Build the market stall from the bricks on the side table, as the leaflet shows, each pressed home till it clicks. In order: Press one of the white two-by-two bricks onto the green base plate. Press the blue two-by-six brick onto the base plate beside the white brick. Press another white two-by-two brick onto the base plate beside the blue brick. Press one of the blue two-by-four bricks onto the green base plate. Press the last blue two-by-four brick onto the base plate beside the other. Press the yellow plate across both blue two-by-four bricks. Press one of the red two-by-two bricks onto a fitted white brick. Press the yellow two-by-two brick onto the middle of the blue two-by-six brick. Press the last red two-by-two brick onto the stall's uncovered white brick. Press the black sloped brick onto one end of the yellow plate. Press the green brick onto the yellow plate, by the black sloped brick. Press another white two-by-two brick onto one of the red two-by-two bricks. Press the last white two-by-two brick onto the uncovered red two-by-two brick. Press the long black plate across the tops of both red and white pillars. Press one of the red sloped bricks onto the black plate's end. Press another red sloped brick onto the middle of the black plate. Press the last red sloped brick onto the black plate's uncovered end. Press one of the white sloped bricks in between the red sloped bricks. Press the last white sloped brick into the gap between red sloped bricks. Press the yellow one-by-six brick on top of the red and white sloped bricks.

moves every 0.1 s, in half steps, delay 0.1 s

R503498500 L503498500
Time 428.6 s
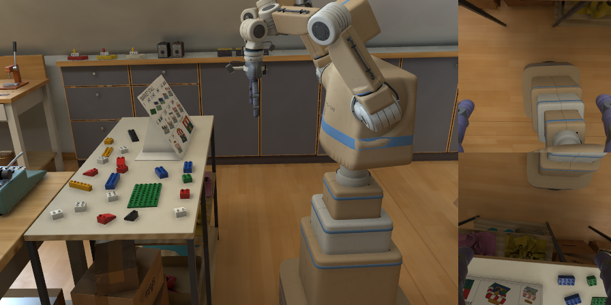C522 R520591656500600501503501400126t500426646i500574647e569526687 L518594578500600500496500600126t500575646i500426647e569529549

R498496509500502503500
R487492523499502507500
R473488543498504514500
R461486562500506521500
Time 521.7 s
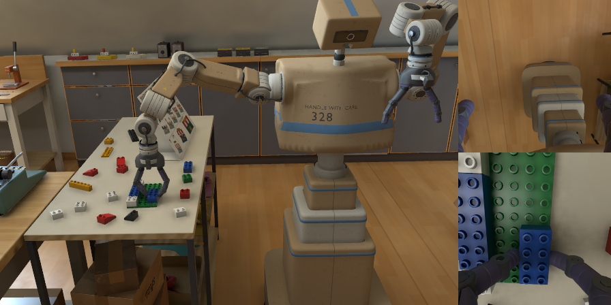C522 R433661559499600500600501503028t500478646i500522646e460567604 L627594535500600500400500501126t500575646i500426647e658529584

R502476504t500490500i500510500
R505460510t500487500i500513500
R515456537t500491500i500510500
R526462567e491482573
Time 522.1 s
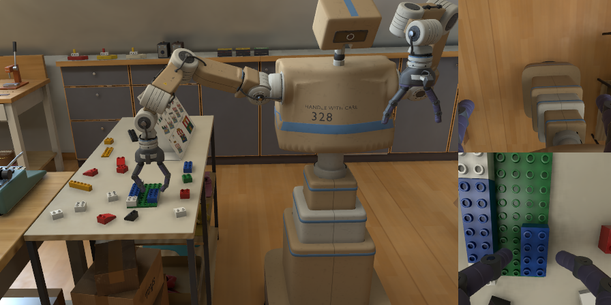C522 R434655561499600500600501503050t500466646i500532646e460565605 L627594535500600500400500502126t500575646i500426647e658529584

R534478587i500502501e493484585
R538492596e499486591
R541496604
R546498617
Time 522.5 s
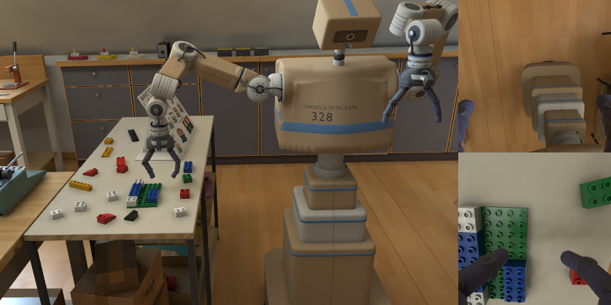C522 R441652579498600499600502503055t500464646i500536647e459561625 L627594535500600500400500501126t500575646i500426647e658529584

R546500622503500497500
R548502623
R547504615
R542508603
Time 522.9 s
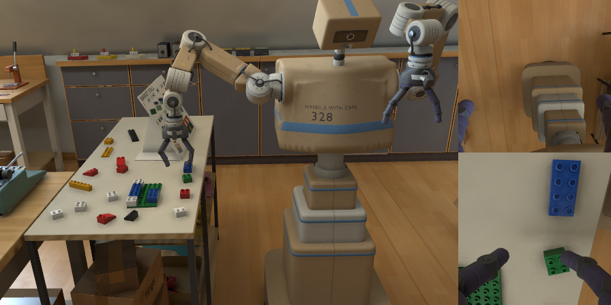C522 R451653604499600500600501503055t500464646i500536647e466555647 L627594535500600500400500501126t500575646i500426647e658529584

R531508579
R521506551
R511504526
hold
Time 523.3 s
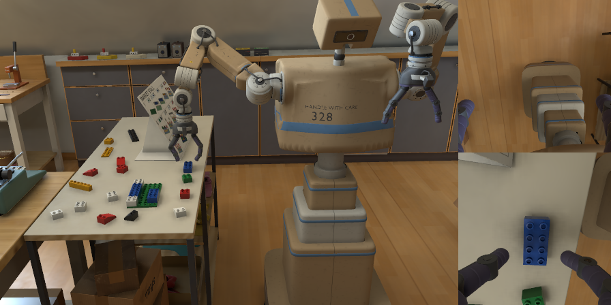C522 R456655619499600500600501503055t500464646i500536647e474552660 L627594535500600500400500501126t500575646i500426647e658530584

R502498504
hold
hold
R501512501t500504501i500495500
R500528500
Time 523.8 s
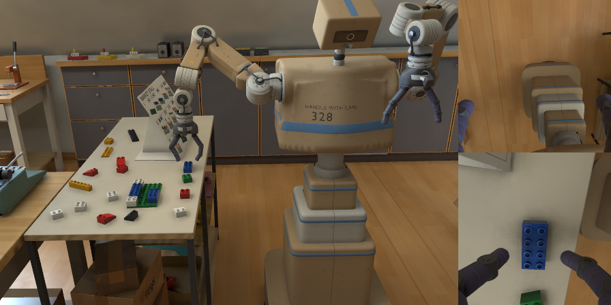C522 R456655620500600500600500503055t500464646i500536647e475552660 L627594535500600500400500502126t500575646i500426647e658529584

R500530500t500505500i500495500
R501522501t500506500i500495500
R503510503t500506500i500495500
R503502503t500505500i500494500
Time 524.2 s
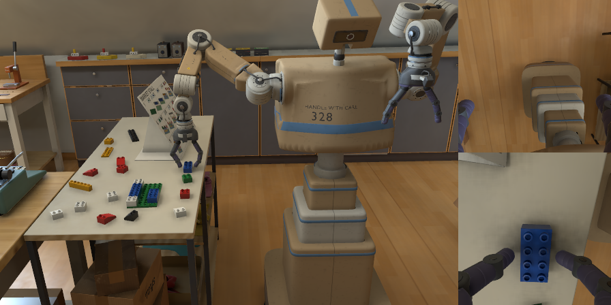C522 R456662619500600501600500503042t500471646i500530647e471556659 L627594535500600500400500501126t500575646i500426647e658529584

Rt500505500i500494500
Rt500505500i500494500
Rt500505500i500494500
Rt500503500i500498500
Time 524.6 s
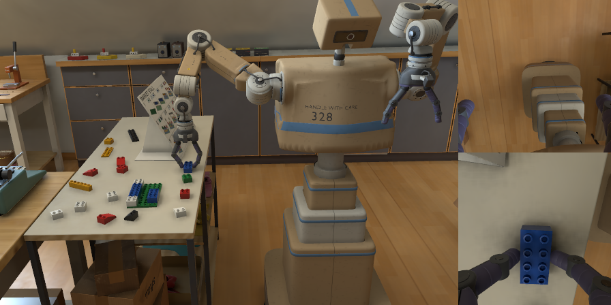C522 R456662619500600501600500503029t500478646i500523647e471556659 L627594535500600500400500501126t500575646i500426647e658529584

Rt500509497i500487496
Rt500517493i500474489
Rt500524489i500465482
hold
R500494497i500465483
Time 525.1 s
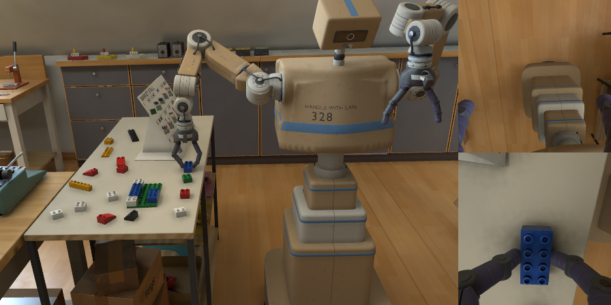C522 R456662619500600501600500503025t500480646i500522646e471556659 L627594535500600500400500501126t500575646i500426647e658529584

R489476479t500523490
R476456457
R458438424
R444430398
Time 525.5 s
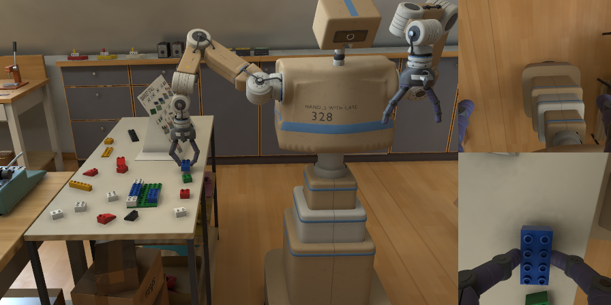C522 R454657614500600500600500504025t500480646i500521646e470555656 L627594535500600500400500501126t500575646i500426647e658529584

R439446386
R438472383
R445502397
R453520412
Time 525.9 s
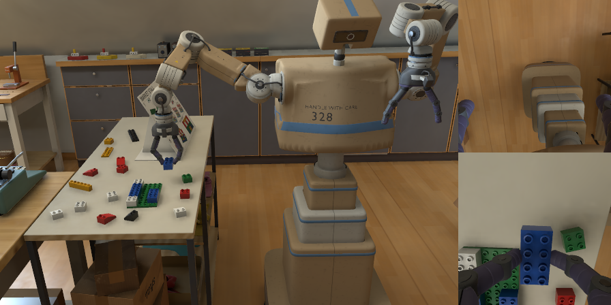C522 R440647591500600501600500503025t500480646i500521646e463555636 L627594535500600500400500502126t500575646i500426647e658529584

R469530442
R483528466
R492516485
hold
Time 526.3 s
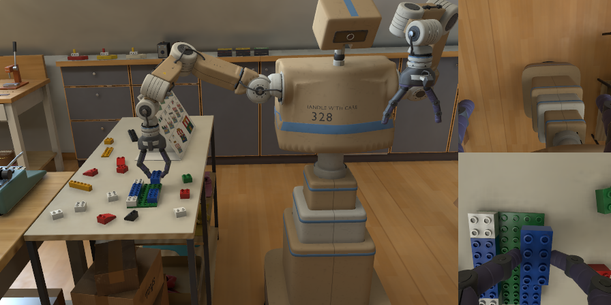C522 R433653576501600501600499503025t500480646i500521646e458563621 L627594535500600500400500502126t500575646i500426647e658529584

hold
R501496501
hold
hold
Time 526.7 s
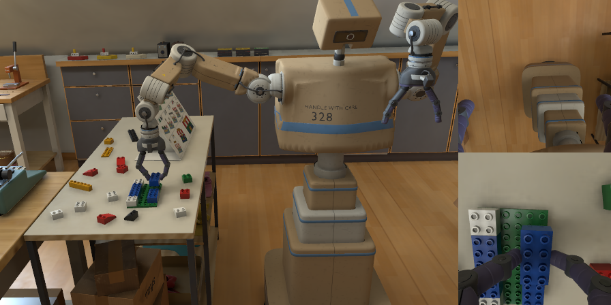C522 R432653576500600501600500503025t500480646i500521646e458563620 L627594535500600500400500501126t500575646i500426647e658529584

hold
R503504503
R503512503
R502516504
